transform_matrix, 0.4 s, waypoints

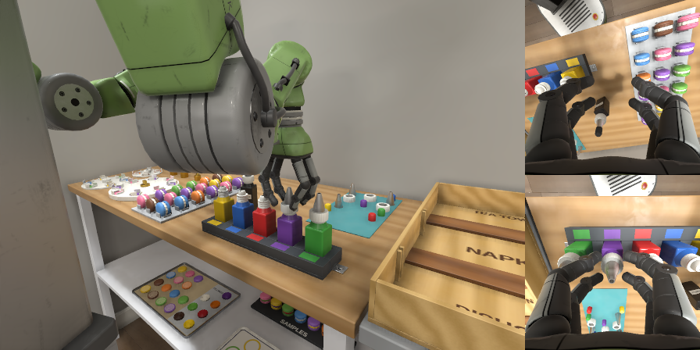R 315 -192 980, -1 0 -100, 34 94 0, 29, tips 18 -22 147, 18 23 147, -18 23 147, -18 -23 147. L 434 100 1045, 0 0 -100, 58 81 0, 52, tips 19 34 146, 18 -34 146, -18 -34 146, -18 34 146. Base. Camera -197 -318 1170, 91 32 -25, 32 -95 -4
right matrix: -0.941 0.339 -0.005 0.315 0.339 0.941 0.000 -0.192 0.005 -0.002 -1.000 0.980; gripper: 0.029; thumb: 0.018 -0.022 0.147; index: 0.018 0.023 0.147; middle: -0.018 0.023 0.147; ring: -0.018 -0.023 0.147
left matrix: -0.813 0.582 -0.004 0.434 0.582 0.813 0.003 0.100 0.005 0.000 -1.000 1.045; gripper: 0.052; thumb: 0.019 0.034 0.146; index: 0.018 -0.034 0.146; middle: -0.018 -0.034 0.146; ring: -0.018 0.034 0.146
base: 0.000 0.000 0.000

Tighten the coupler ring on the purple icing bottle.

right matrix: -0.863 -0.506 -0.001 0.314 -0.506 0.863 0.001 -0.192 0.000 0.001 -1.000 0.977; thumb: 0.018 -0.023 0.147; index: 0.018 0.023 0.146
left matrix: -0.809 0.588 -0.009 0.435 0.588 0.809 0.002 0.099 0.009 -0.004 -1.000 1.044; gripper: 0.053; thumb: 0.019 0.035 0.146; index: 0.018 -0.034 0.147; middle: -0.018 -0.035 0.147; ring: -0.018 0.035 0.146
